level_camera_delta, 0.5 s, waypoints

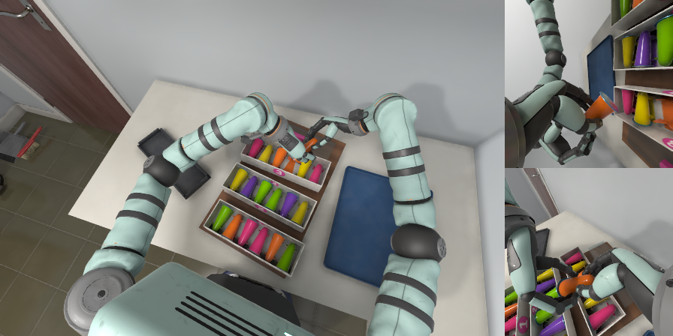R 138 560 335, -65 62 -44, -26 36 90, 17, tips 13 24 104, 17 54 105, 3 54 106. L 115 574 317, 48 80 36, -60 0 80, 24, tips 13 -21 104, 18 -58 105, 3 -58 105. Base. Camera 760, -4 91 42, 100 5 0

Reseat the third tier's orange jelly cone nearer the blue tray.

R500499500500500500485t501508498i500497499m500496499 L499500500500500500504t500503500i500499500m500498501 B500500500
